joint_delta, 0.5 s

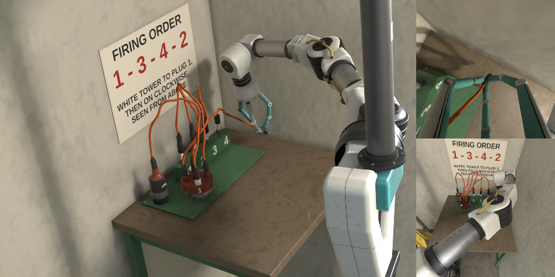R joints 102 61 -119 41 -88 81 -7, 550 -708 77, -11 -26 -96, -97 22 5, 12, tips 0 -11 199, 12 7 199, -11 6 200. Torso joints 358. Base. Camera -255 1058 1125, 44 -76 -48, -89 -43 -13

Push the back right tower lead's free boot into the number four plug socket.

R634584509627506494702488t500506498i490495496m509495497 T499
